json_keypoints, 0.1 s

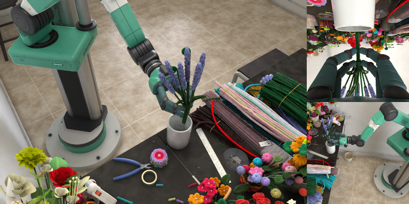R 396 619 167, 75 65 -16, -66 75 0, 2, tips 18 -8 146, 18 10 146, -18 13 146, -18 -12 146. Camera 895 616 765, -64 -11 -76, -17 98 0
{"arm": {"points": [306.7, 541.6, 186.0, 403.5, 611.0, 167.1, 388.8, 627.8, 167.0], "thumb": [18.2, -8.5, 146.0], "index": [18.4, 9.8, 146.3], "middle": [-18.4, 13.0, 145.6], "ring": [-18.4, -11.6, 145.6]}}

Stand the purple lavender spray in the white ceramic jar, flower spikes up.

{"arm": {"points": [304.2, 539.3, 162.9, 400.2, 609.5, 144.0, 387.1, 624.6, 143.9], "thumb": [18.3, 2.0, 141.2], "index": [18.4, -4.3, 140.3], "middle": [-18.4, -1.3, 139.8], "ring": [-18.4, 2.1, 140.0]}}
